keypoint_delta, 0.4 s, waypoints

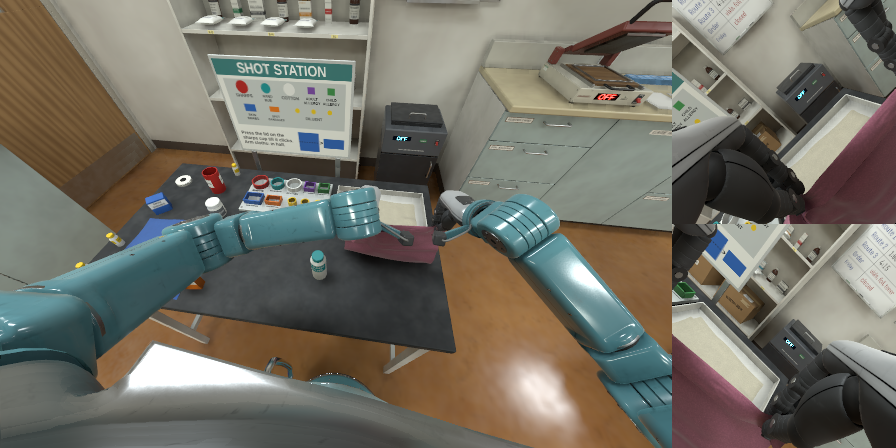R 242 415 332, 1 98 19, 6 -19 98, 0, tips 15 37 126, 21 50 126, 5 50 127. L 75 418 350, 4 98 18, -21 19 -96, 0, tips 14 -38 126, 22 -49 125, 6 -49 125. Base. Camera 608, 0 78 63, 100 0 0

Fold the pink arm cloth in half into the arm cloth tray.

R495531463499501488500501497t505539480i497476487m500484491 L496531463497500492497502492t505461480i496525487m499510494 B500500500
